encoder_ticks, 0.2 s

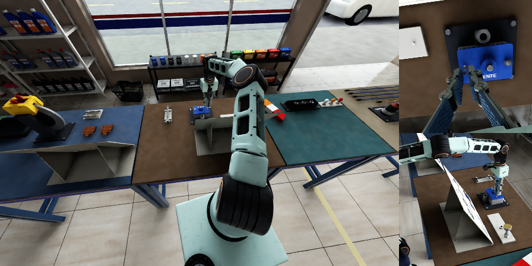R joints 32 73 50 52 -49 72 -172, 680 -149 94, 0 1 -100, 2 100 1, 12. Torso joints 418. Camera -8 114 726, 58 -17 -79, -29 -96 0
2416,2874,2612,2639,1488,2873,91,12,418

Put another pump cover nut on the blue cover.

2414,2875,2613,2637,1489,2876,87,0,418
